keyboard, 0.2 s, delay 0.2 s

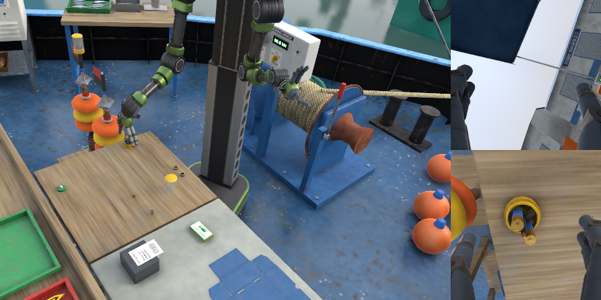R -404 1316 1675, 2 100 -7, 67 -7 -74, 126, tips 0 -75 146, 12 74 146, -12 74 147. L 395 747 1368, 25 -58 -77, 18 81 -56, 126, tips 0 75 145, 12 -74 147, -12 -74 147. Base. Camera 2178, 6 63 78, 100 -10 0

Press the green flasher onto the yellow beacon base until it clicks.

R> r13 x5 thumb 0 8 0 index 0 -9 0 middle 0 -8 0
